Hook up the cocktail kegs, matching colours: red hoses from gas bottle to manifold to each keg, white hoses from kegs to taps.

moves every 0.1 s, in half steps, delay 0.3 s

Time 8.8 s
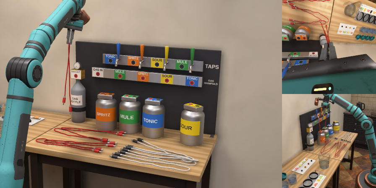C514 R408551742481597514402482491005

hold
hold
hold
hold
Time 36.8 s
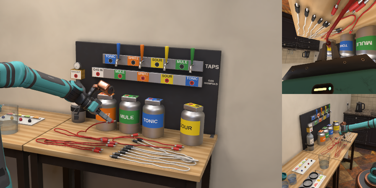C514 R465636687576563512464526590015

R411450587493468495500
R411452589493468495500
R413452591492468497500
R414452593492468497500
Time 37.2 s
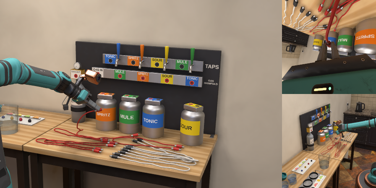C514 R449626701574562525446534577015

R416454595494470497500
R416456595495470495500
R418458596495470495500
R420458598495472495500
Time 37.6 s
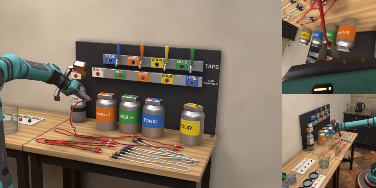C514 R434617718570562535433540563015

R423458602495472495500
R427460607495474495500
R434462610495474495500
R442464611497476495500
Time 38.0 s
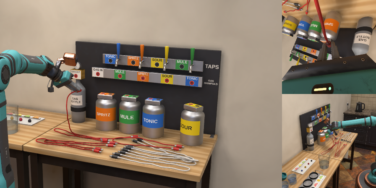C514 R419610735565562545424544548015

R461472608497482495500
R480478600499486496500
R500488585
R513494564
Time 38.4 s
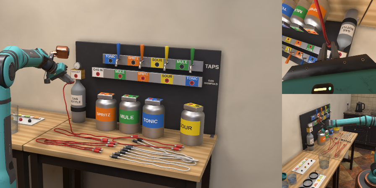C514 R408604752560562551420548536015

R513496536
hold
hold
hold
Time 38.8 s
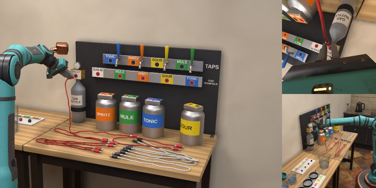C514 R405601771557561555418550529015

hold
hold
R500498498
hold
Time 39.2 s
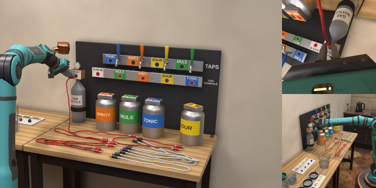C514 R406601773557561555418550529015

R502498498
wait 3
R498496500500498500500
R498496502500496500500
R499496506
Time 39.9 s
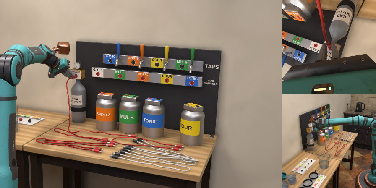C514 R406601773557561555418550529015

R501498508
R503498510
R504498513
R505496511502500500500
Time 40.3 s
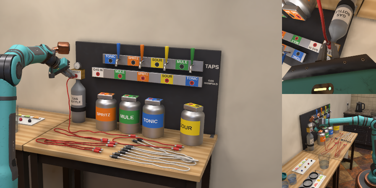C514 R406601774556561556418550527015

R505496511
hold
hold
hold
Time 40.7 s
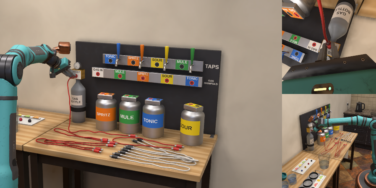C514 R407601776556561556418550528015

R503498506
R505500511504498499500
R509502519506496497500
R512504528510494497500
R513504526508494497500
R512504528
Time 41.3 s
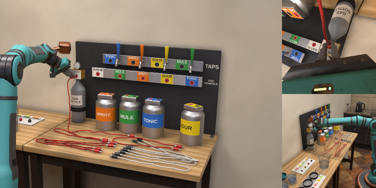C514 R407601777556561556418550528015

R510504528504498499500
R509504525502498500500
R508504517502498500500
R508504515506496499500
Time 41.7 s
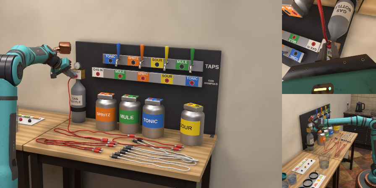C514 R408601778556560558418550528015

R507502511504496499500
R501500504500498500500
R500498498498500500500
R499496496498500502500
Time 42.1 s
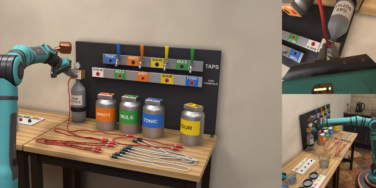C514 R408601779556560557418550528015

R499496494
hold
hold
R499496494500500500521
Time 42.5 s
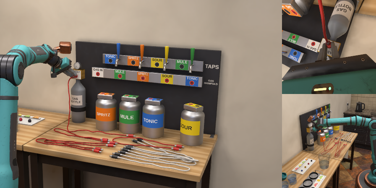C514 R408601779556561556418550528015

hold
hold
hold
R493490491
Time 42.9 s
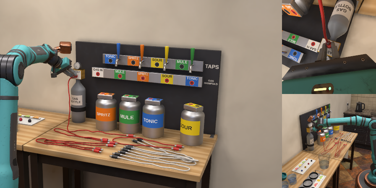C514 R408601779556561556418550527025

R479476477
R466458457500502500500
R460448436502506502500
R483460421505516505500
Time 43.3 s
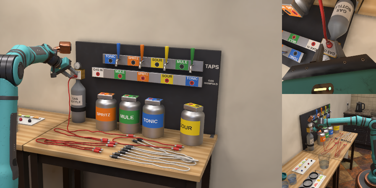C514 R407601778556561556418550527036

R522488414511526508500
R562520418515534510500
R587540423517538510500
R597552429519540511500
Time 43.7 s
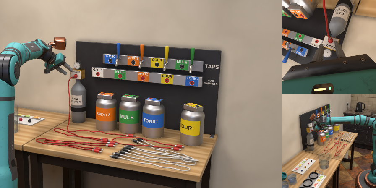C514 R402593768557561555418549531036

R598556433519540509500
R600560437517540508500
R601562441517538508500
R601564443517538508500
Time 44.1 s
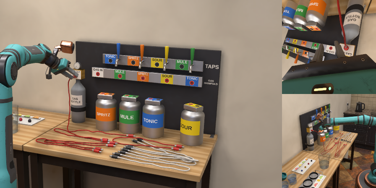C514 R415599754565559548425539553036

R600564445517536506500
R600568447515536506500
R600570449515534506500
R598572451515534506500
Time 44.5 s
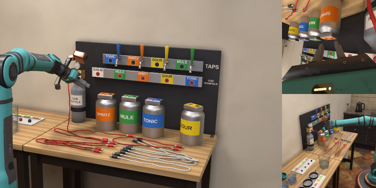C514 R433610744572558538438528574036

R597572453518534504500
R597574457516532504500
R594578461516530504500
R592580464514528504500
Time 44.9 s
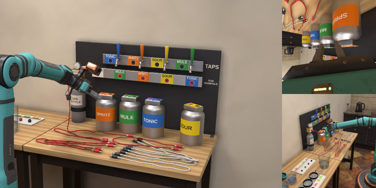C514 R451623735576558528455517588036

R589582468514528504500
R584584473512524504500
R575582482508518503500
R560574492504510501500
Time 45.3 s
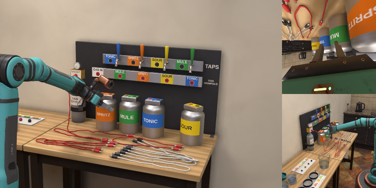C514 R468638727579558519472506596036

R543562498502504500500
R526542502
R512520500
hold
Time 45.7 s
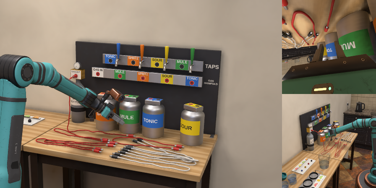C514 R482653724580559513484500599036

hold
hold
hold
hold
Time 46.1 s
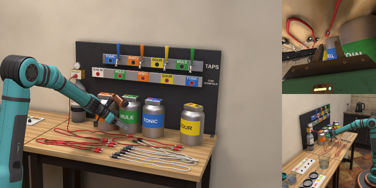C514 R486659724580559513484500599036

R496494499
hold
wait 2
R508514499500500502500
R518530501499500506500
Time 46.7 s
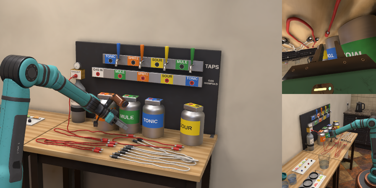C514 R486659724580559513484500599036

R528540502
R530538502
R524530501
R514524502
R506514499
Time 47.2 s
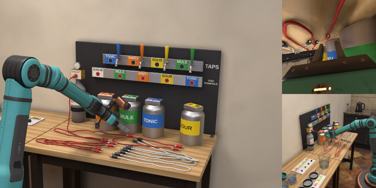C514 R489663725578561513484500599036

R500508498
hold
hold
R498498500
